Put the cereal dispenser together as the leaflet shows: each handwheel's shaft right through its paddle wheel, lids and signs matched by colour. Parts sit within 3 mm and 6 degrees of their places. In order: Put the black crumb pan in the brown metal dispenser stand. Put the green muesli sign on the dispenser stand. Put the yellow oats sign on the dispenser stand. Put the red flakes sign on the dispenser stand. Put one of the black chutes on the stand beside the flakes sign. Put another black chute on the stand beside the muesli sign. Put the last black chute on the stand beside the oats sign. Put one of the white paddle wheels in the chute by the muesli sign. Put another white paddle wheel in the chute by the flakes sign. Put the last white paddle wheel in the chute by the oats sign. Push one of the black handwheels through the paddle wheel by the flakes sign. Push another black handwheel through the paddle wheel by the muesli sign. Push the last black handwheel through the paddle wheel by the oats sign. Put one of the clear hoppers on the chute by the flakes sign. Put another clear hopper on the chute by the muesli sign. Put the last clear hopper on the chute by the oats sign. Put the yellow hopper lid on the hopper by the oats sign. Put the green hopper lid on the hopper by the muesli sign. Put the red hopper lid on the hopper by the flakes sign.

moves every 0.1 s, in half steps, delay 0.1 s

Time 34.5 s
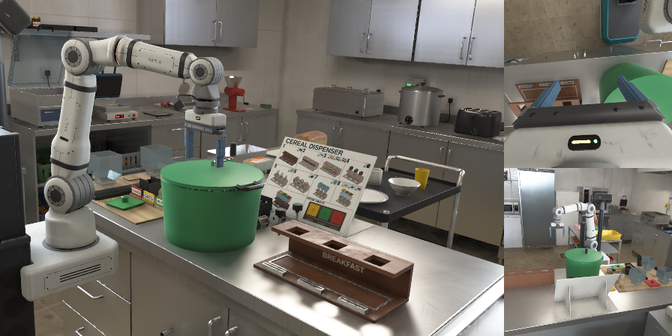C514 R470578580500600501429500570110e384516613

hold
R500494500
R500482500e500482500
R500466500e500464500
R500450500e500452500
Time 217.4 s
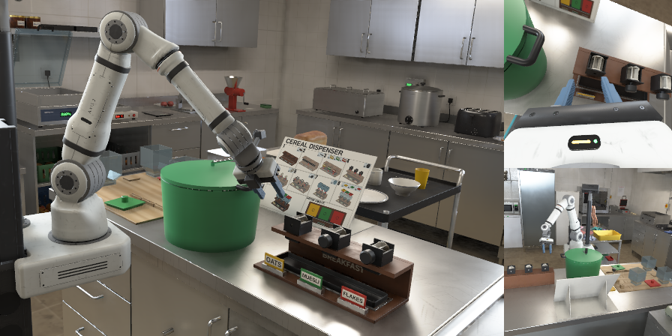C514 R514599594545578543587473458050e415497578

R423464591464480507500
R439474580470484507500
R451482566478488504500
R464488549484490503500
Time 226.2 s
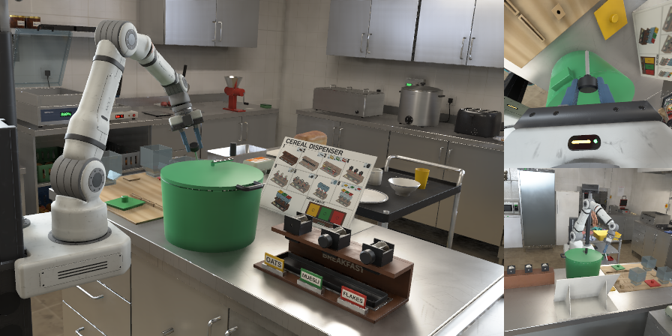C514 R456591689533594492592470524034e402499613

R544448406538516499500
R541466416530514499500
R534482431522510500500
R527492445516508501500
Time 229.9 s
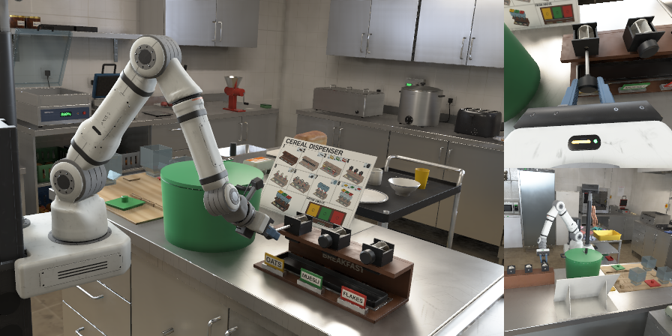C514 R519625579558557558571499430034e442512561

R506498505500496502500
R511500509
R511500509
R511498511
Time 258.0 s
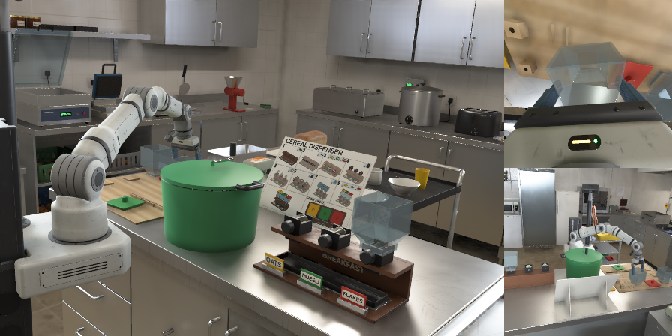C514 R439630769510598518413500550104e411553671

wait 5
R498498500
hold
hold
R500498500
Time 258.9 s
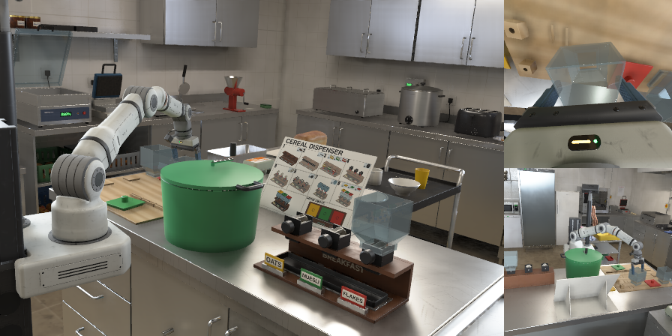C514 R439629770510598518413500550104e410553671

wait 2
R502484498
R505472494
R514460481
R527458466502502502500
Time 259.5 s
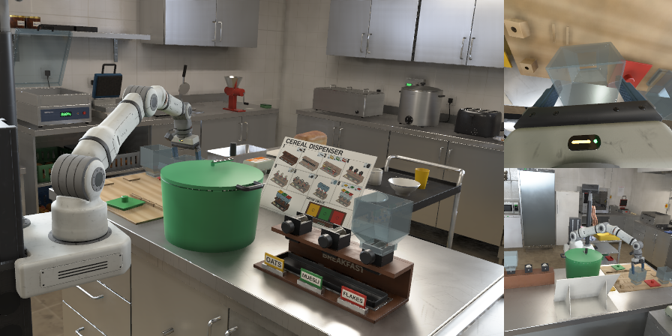C514 R440626769510598518413500550104e411550669

R547444444
R564432424
R575424411500502502500
R577422409500504502500
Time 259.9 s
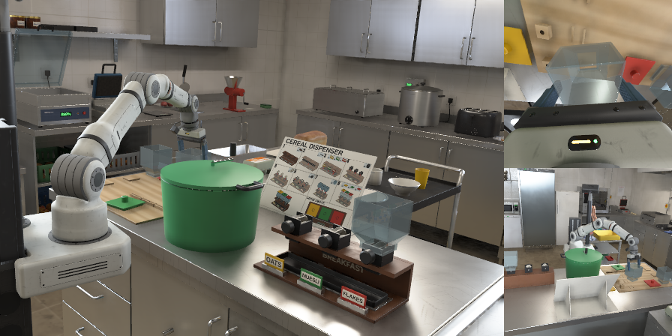C514 R450615757510598520414498551104e415535658

R577422409500504502500
R577420409
R579422409500502502500
R578426407500504502500
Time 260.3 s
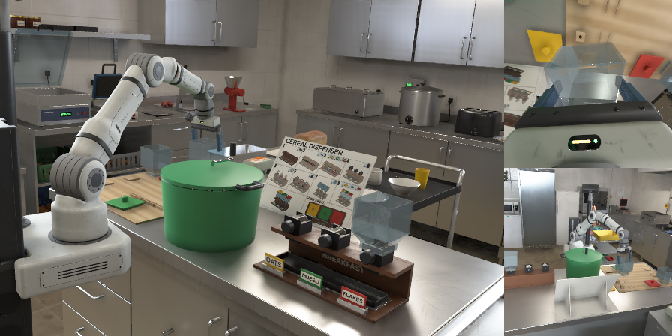C514 R465600739509598520415497552104e420522644

R580430405
R582430405502504500500
R582434403
R582440403500504500500
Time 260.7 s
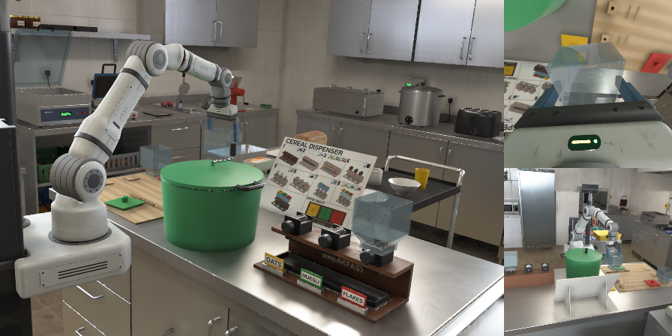C514 R481586720508597521416495554104e424514631

R576448407
R569456416500504500500
R554468431
R544478446500502500500
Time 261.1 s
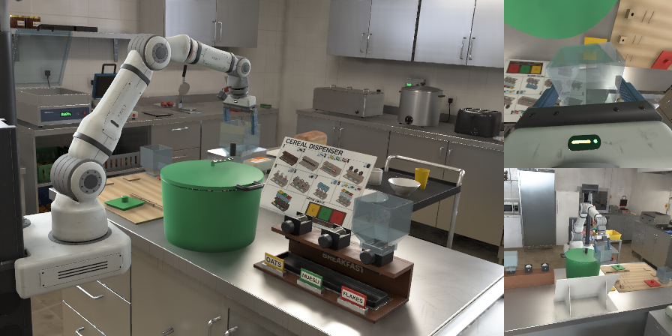C514 R496576702509597521417495556104e427510622

R540480450498502500500
R545480442498504500500
R559478421500504500500
R572478400500504500500
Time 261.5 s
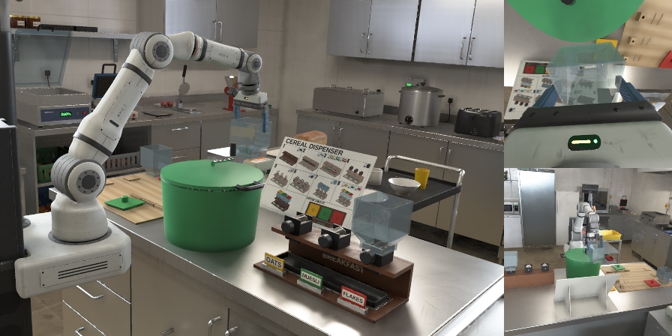C514 R505573691509598520418495557104e430510617

R578482385500504500500
R574490381498506500500
R565498386
R555504397498504498500
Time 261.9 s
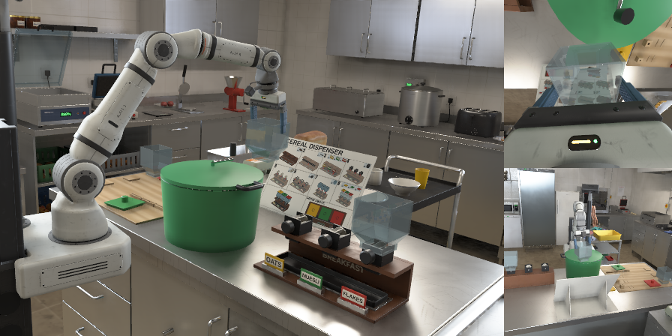C514 R519570668509598520420495560104e435509609

R543508418498504498500
R533508437
R527508441498502500500
R530512431498502498500
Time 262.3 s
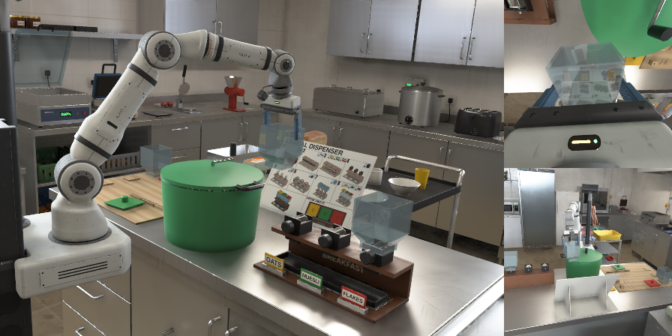C514 R528572653510598519421496561104e438509603

R542516408498504498500
R551520389498506498500
R558522375498506500500
R557524371498506498500
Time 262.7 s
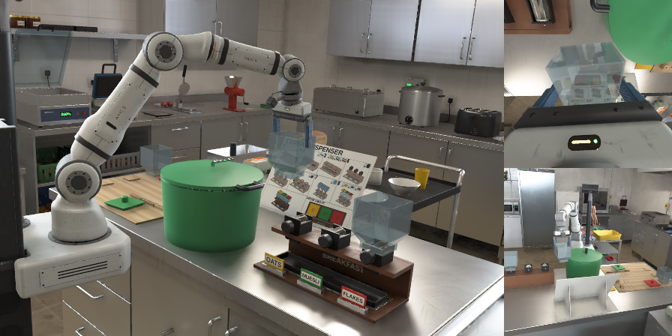C514 R536575634511598518423498564104e442510597

R557522371498506498500
R555522371498506498500
R555524371500506498500
R555526371500506498500
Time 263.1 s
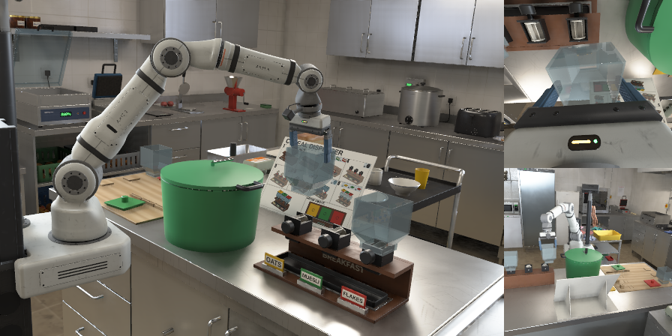C514 R548580608513598516425499567104e450515587

R552522377500506496500
R547520392
R528512433500502498500
hold
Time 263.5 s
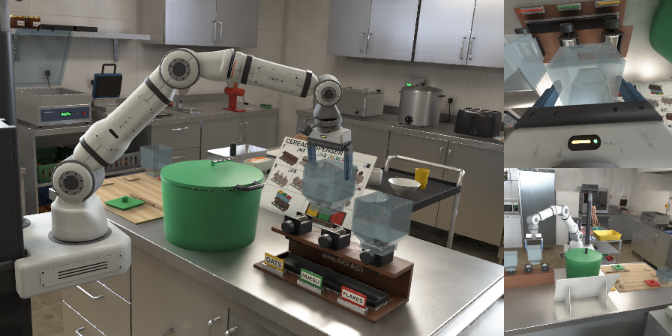C514 R557584587515598516428500569104e456520580

R500496500
hold
hold
R510508477500502500500
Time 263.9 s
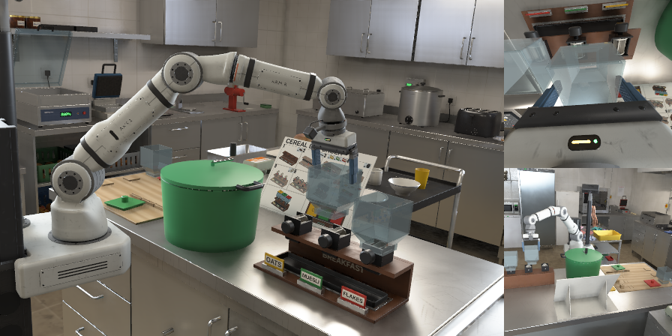C514 R558585584515598516428500569104e457521579

R517514458
R517520458
R510518475
R501514494
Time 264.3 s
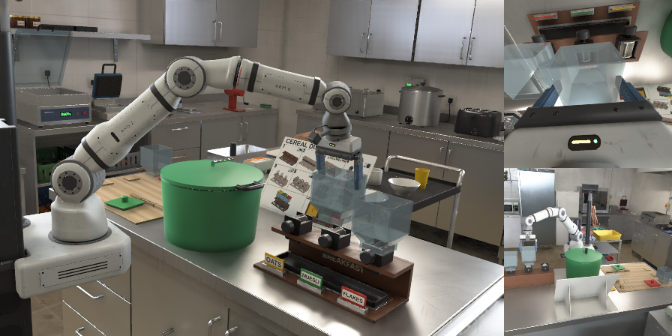C514 R561588577515598516428500570104e460524576

R500508498
R500504498
hold
hold
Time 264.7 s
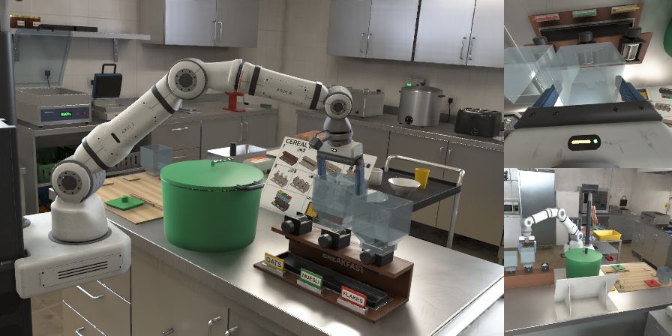C514 R561590577515598516428500570104e461525576

hold
hold
R500502500
R500508500500502498500
R500512500
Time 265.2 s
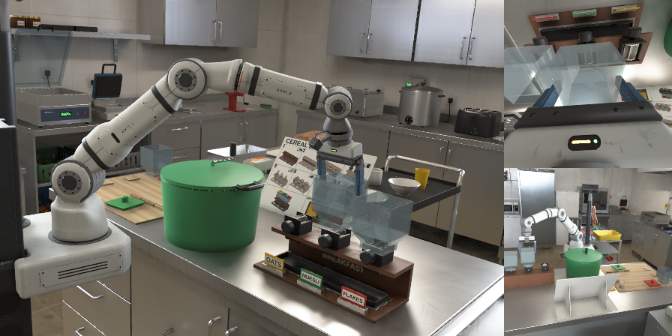C514 R562591577516598516429500570104e461525576

R498512500
R498520500
R498526498
R500518498
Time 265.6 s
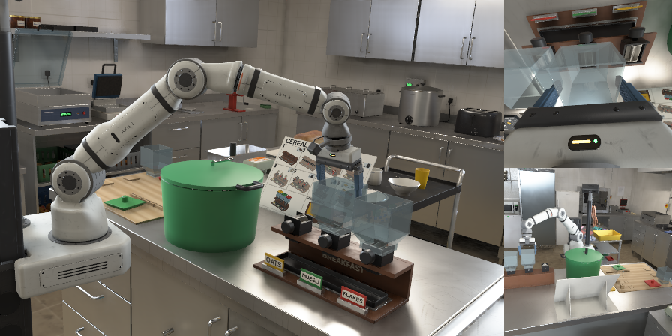C514 R561595577516597515429501570104e461525576

R500506498
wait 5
R498500500
hold
hold
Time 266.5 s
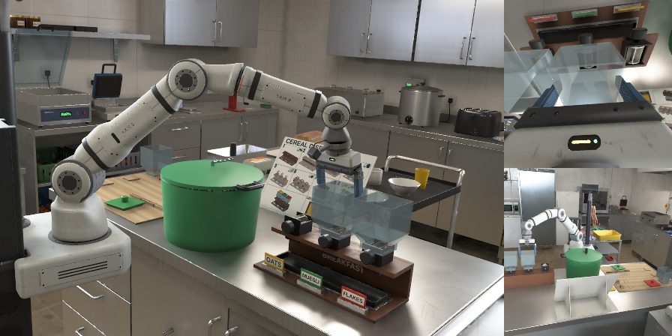C514 R561596576516597515429501570104e461525576

R500500500
hold
hold
R500500500500500500514
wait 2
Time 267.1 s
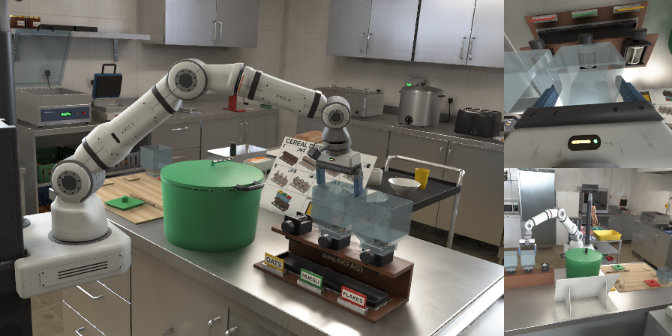C514 R561596576516597515429501570104e461525576

hold
hold
R500500500
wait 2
R496476496
R491452493
R486438499
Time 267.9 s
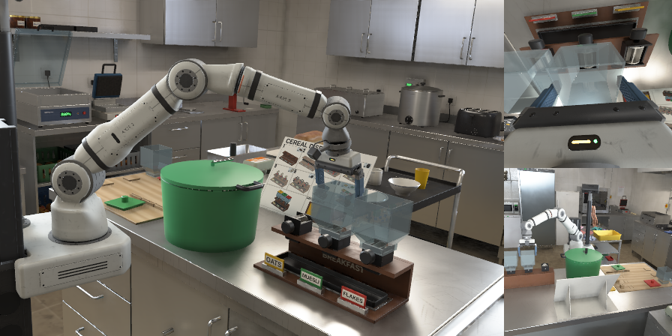C514 R561594576516597515429501570110e460524575

R481448510500500498500
R480464526
R477478538502500496500
R472488553502500496500
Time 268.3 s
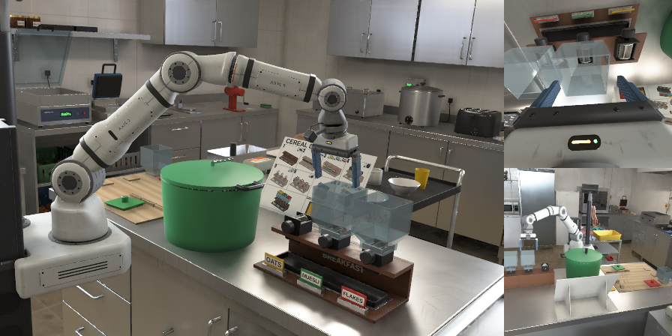C514 R557584579517597515429501570110e454519577

R465494565502502496500
R457498582502502496500
R452500594501504494500
R448502601501504494500
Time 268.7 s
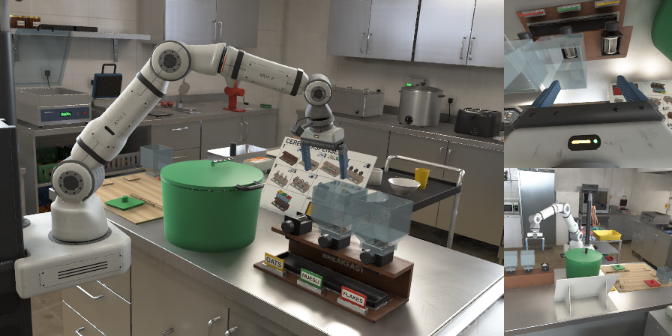C514 R550584593521596516430503571110e445511584

R448502601501506494500
R448502601504506496500
R448502601504506496500
R448504601504504496500
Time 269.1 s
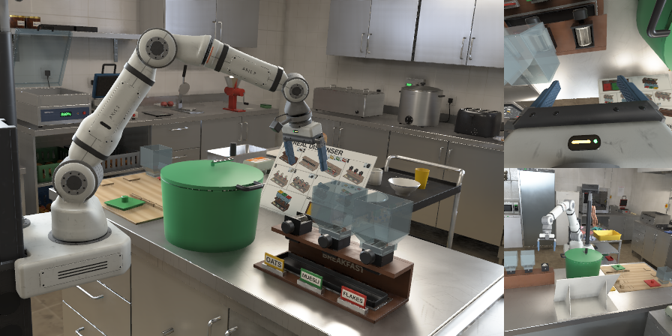C514 R540584613525595516433505574110e435506590

R448504601501504494500
R448504601504504496500
R448504601504504496500
R448504601504506496500
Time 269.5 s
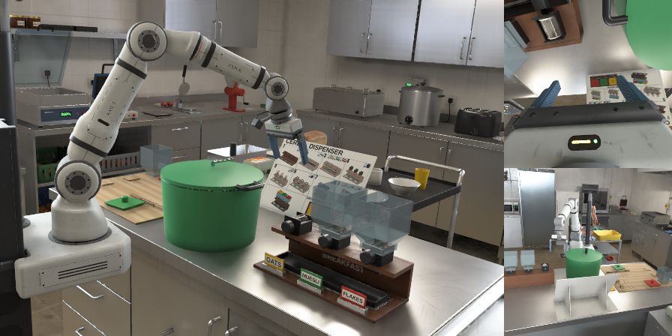C514 R530585633529594517436506577110e428503596

R448504601503506494500
R452502594504504496500
R457504584504504496500
R467502565
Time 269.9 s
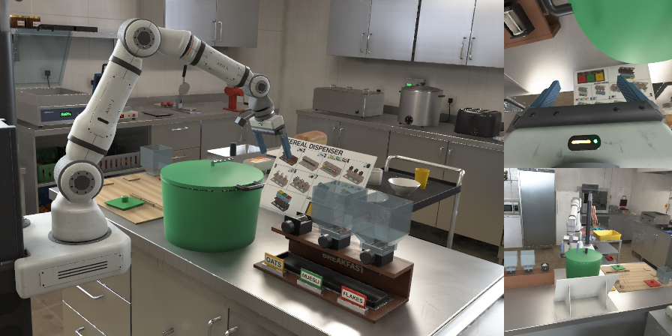C514 R520586653533593517439507579110e423502602

R476502544502502498500
R488500521
hold
R500500500
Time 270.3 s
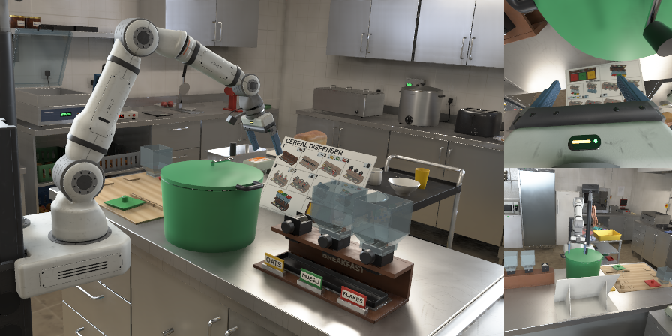C514 R516586661535592518441507580110e422502604

R500500500
hold
B497500496
B489500485
B477501467
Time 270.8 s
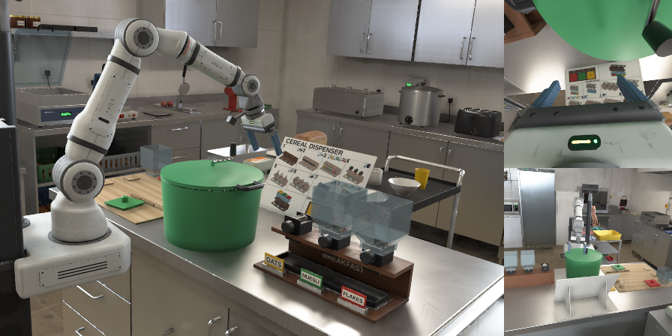C514 R516587659535592517441507580110e421502602

R497496494 B465501447
B455501432
R500500496 B449501417
R502500496 B446502405
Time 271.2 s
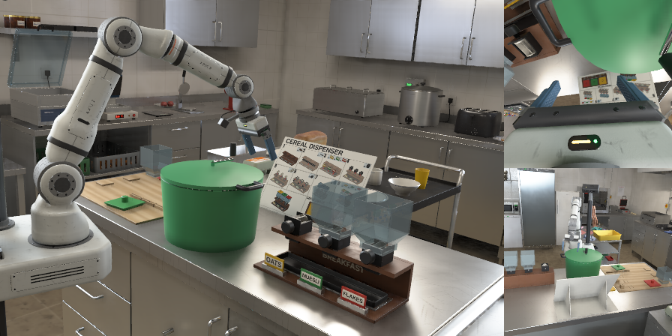C514 R510587635537592514450507586110e410502589

B446502397
R500500498500502500500 B451502396
B459501401
B469502414
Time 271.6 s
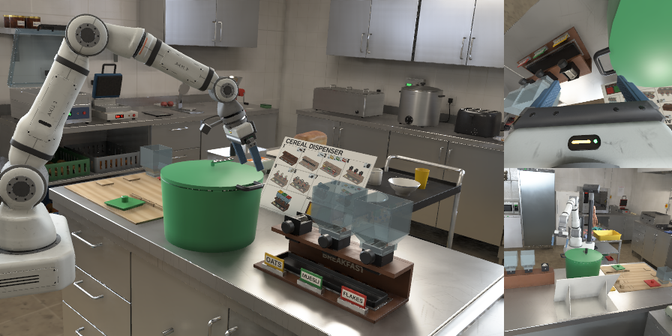C514 R502586599539592507466507594110e396502572

B480503436
R497498506 B492503459
R504502506 B497503486
R505504508500498500500 B494504512
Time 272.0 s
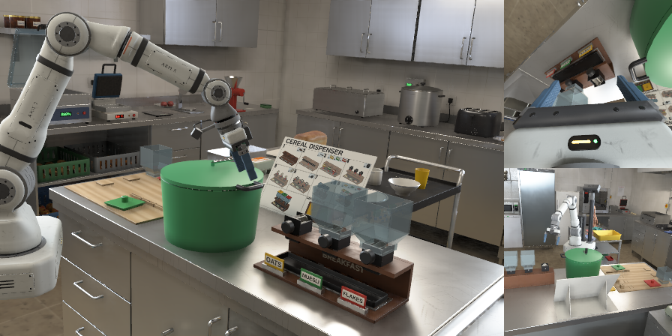C514 R501587583539592504475507596110e392502565

R495498506 B490504534
R492494501 B486504558
R500500502 B484504579
B482503597
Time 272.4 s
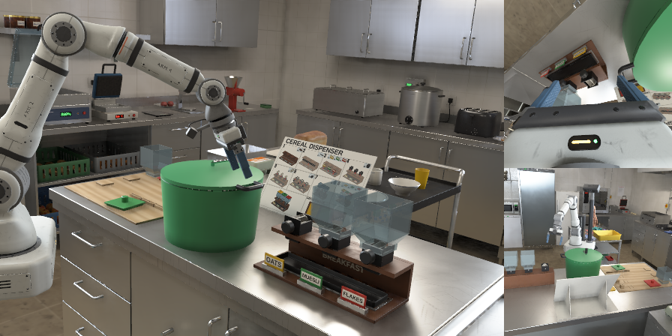C514 R493587594539592507467507594110e386502567

R496498502 B482504610
R498500502 B482505616
R498500502 B483506622
B483506621
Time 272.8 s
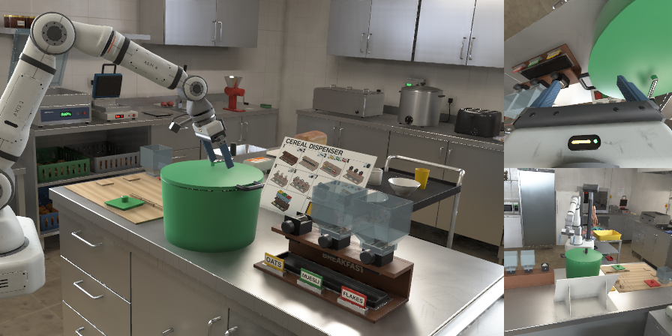C514 R476586620537592514450507586110e377502573

B483506614
B486509601
B488512585
R502502504 B490511567
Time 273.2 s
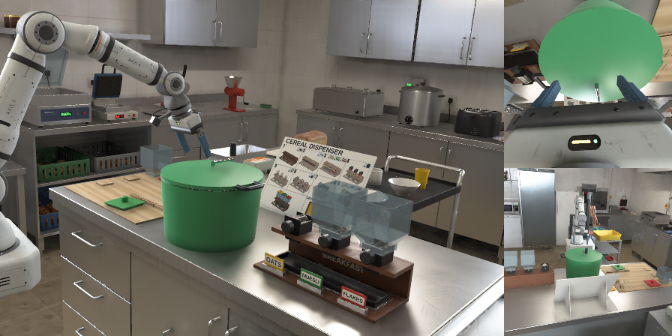C514 R459586641534592520436507576110e370502577

B493512546
R503498494 B500514528
R502504504 B507514517
B516514511
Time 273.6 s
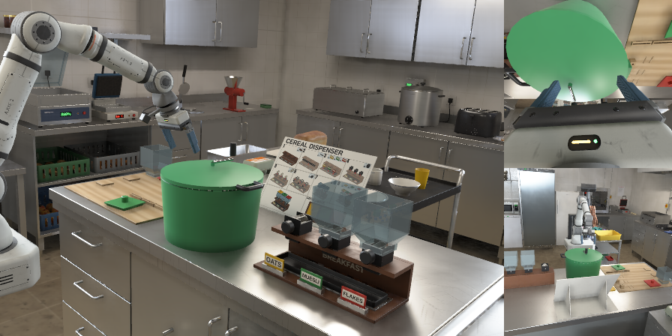C514 R448587655532592524428507569110e366502582

R503498494 B524514503
R504502500 B532514497
B538513495
B543512497
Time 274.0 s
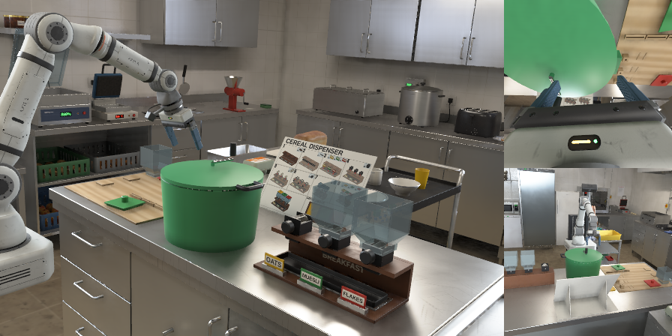C514 R452586668531592525425507566110e372502593

B547512498
B550512498
B551511499
B551511500
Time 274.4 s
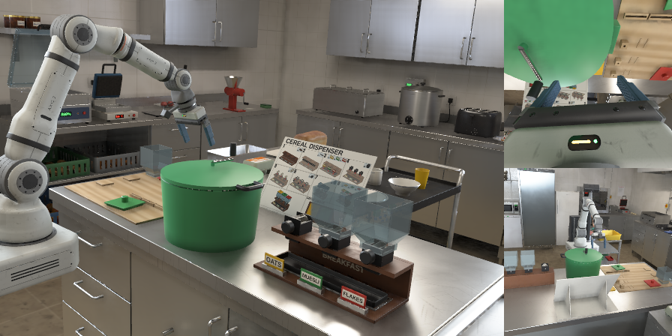C514 R461587687530592526423507563110e383502609

B549511499
B546511498
B541511496
B536511494
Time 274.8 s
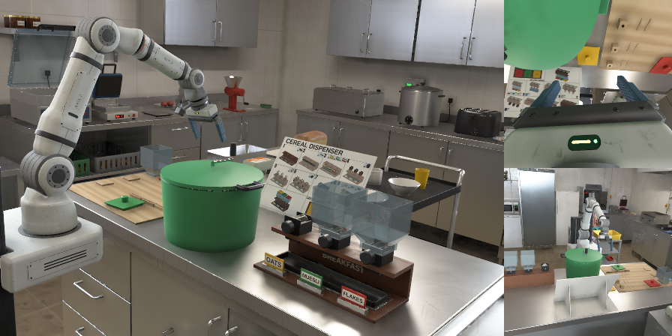C514 R468587705529592527421507560110e393502624

B529511492
B521512490
B512512487
hold
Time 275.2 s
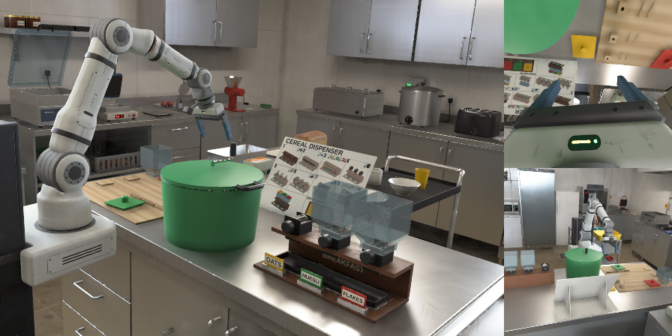C514 R472587713528592527420507559110e398502631

hold
hold
hold
hold
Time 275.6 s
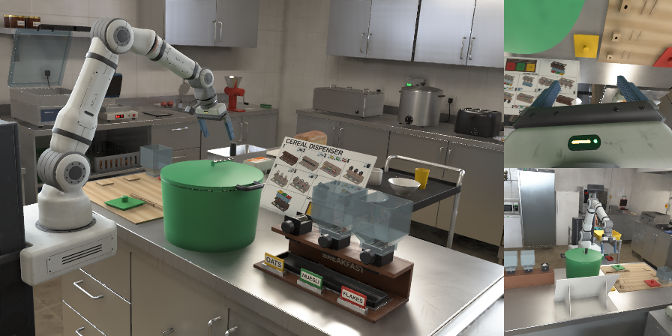C514 R474587712529592527421507561110e399502631

hold
hold
hold
R482506522502500498500 B500500500
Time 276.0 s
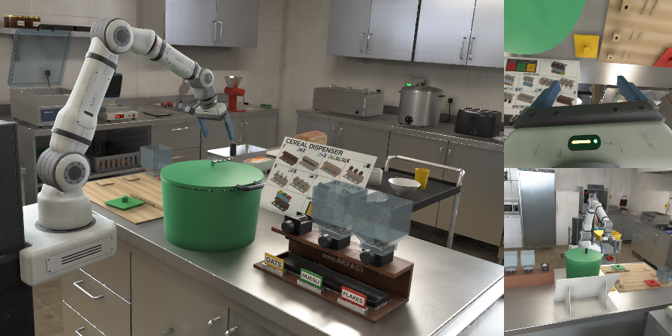C514 R474587711529592527421507561110e399502631

R462512543504502498500
R438518568506502496500
R431522580508502495500
R425524587510502495500
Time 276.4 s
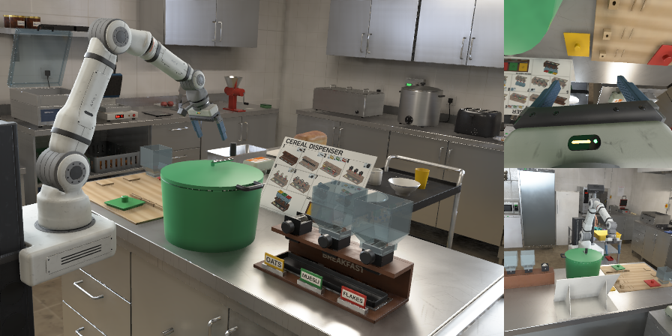C514 R464590723532590529422507562110e396503635

R423524587510504495500
R421522587510504495500
R425524585510502495500
R434520574508502495500
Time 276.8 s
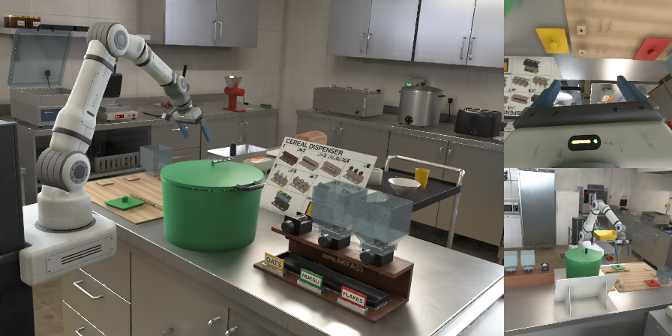C514 R449595740536587534424506565110e392505644

R447516559508502495500
R456512548506502497500
R460512544506502497500
R450516554506502497500
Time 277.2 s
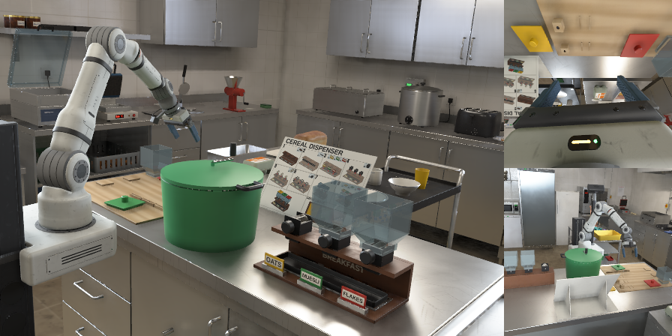C514 R439598751539585537425505566110e389508651

R436522572508502495500
R429522582508502495500
R429522580508502495500
R440518567508502495500
